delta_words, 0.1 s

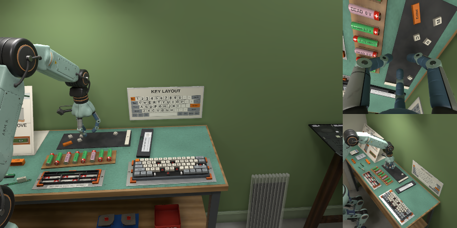R -371 634 936, 0 100 -1, 15 1 99, 36, tips 0 -26 146, 22 13 147, -22 13 146. Base. Camera 716, 0 50 86, 100 -1 0

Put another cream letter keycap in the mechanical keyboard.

R left 42 down 22 away 21 ccw 4 open 1t500500500i500500500m500500500
